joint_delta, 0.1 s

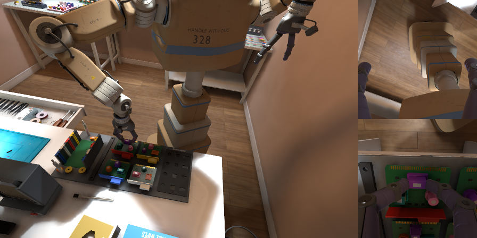R joints 53 76 -99 117 -51 -27 63, 198 -420 43, 0 0 -100, 52 86 0, 19, tips 0 -18 146, 0 17 147. L joints 143 19 -103 119 -69 46 -78, 281 144 438, 0 0 -100, 0 -100 0, 126, tips 0 75 146, 0 -74 147. Torso joints 567. Base. Camera 682 -431 689, -61 33 -72, 38 92 11

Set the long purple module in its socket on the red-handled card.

R501501500501499500500504t500497500i500503500 B500500500
